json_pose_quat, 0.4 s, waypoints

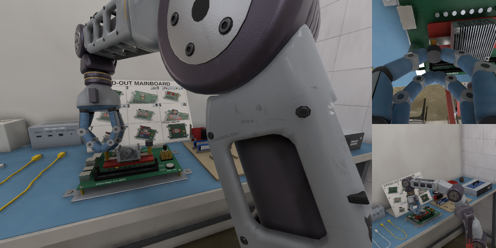R 704 245 80, -21 0 -98, -7 -100 1, 14, tips 19 -15 146, 18 15 146, -18 5 145, -18 -4 146. Base. Head -19 12. Camera 305 160 214, 92 -32 -22, -32 -95 0
{"arm": {"position": [0.704, 0.245, 0.080], "rotation": [0.003, 0.994, -0.034, -0.105], "gripper": 0.014, "thumb": [0.019, -0.015, 0.146], "index": [0.018, 0.015, 0.146], "middle": [-0.018, 0.005, 0.145], "ring": [-0.018, -0.004, 0.146]}, "base": [0.000, 0.000, 0.000], "head": [-0.329, 0.217]}

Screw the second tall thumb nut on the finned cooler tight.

{"arm": {"position": [0.706, 0.251, 0.081], "rotation": [-0.022, 0.972, -0.210, -0.102], "gripper": 0.000, "thumb": [0.019, 0.018, 0.125], "index": [0.019, -0.031, 0.112], "middle": [-0.018, -0.038, 0.109], "ring": [-0.018, 0.041, 0.107]}, "head": [-0.329, 0.218]}
